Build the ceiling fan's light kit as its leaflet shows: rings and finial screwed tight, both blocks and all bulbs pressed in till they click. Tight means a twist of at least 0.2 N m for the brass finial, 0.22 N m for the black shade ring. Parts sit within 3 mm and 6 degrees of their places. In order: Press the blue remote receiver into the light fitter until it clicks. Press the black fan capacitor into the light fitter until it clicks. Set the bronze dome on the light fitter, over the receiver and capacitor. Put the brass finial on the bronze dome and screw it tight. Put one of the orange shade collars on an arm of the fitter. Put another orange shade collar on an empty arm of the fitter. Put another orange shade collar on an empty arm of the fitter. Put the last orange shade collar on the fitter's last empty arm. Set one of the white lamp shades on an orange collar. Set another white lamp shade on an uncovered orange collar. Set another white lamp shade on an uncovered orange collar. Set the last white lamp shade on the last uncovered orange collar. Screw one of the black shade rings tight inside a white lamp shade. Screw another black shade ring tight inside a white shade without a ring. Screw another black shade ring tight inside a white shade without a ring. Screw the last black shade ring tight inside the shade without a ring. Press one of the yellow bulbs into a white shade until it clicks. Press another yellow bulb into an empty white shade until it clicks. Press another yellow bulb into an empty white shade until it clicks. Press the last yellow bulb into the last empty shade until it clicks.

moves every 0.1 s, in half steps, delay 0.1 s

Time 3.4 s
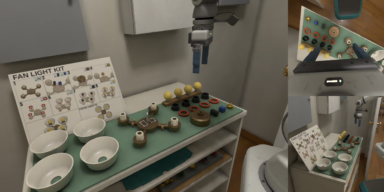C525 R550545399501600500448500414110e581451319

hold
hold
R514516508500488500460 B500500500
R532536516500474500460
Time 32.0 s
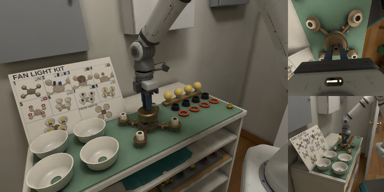C525 R499583396501600500547500412021e548463347

R500518500
R500514500
R500512500
R500512500
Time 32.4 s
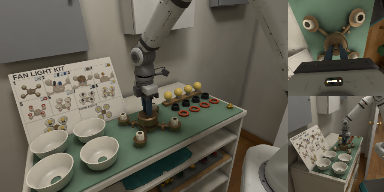C525 R499588396501600500547500412021e546465349

R502512501
R503508499
hold
R500500500
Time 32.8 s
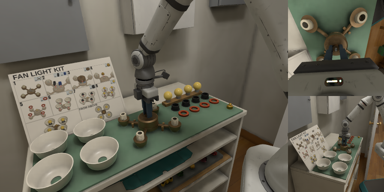C525 R499590396501600500547500412021e545466350

hold
R500500500500500500521
hold
hold
hold
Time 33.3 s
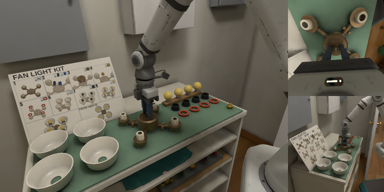C525 R499590396501600500547500412033e545466350

hold
hold
R504476500
R514452504500498500500
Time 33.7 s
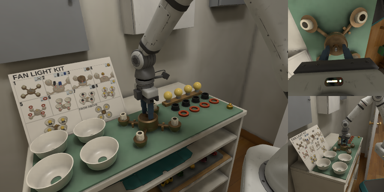C525 R499590395501600500547500412042e545466350

R550452515500492500497
R587470527500486500500
R607486531500484500500
R613496531500482500500
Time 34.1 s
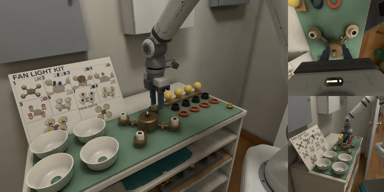C525 R512581399500600500553500415039e554461346

R615502532501482498500
R616506535501482498500
R616504535501482498500
R616504533501480498500
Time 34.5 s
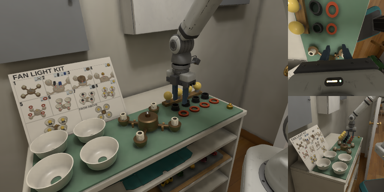C525 R536582406500600500564500423039e565458347

R616504533501480498500
R616504535500482500500
R616504535500482500500
R616504533501482498500
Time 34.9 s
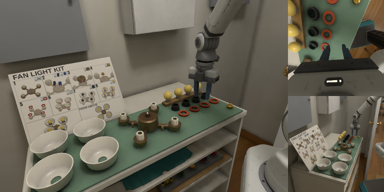C525 R561583413499600500574500433039e574458349

R616504533501482498500
R614508534501482498500
R606518533501482498500
R593528527501484498500
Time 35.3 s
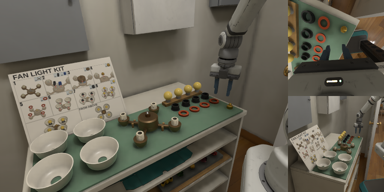C525 R586584420499600500583500444039e583459354

R560536517501490498500
R526536509
R507526503
R502512501
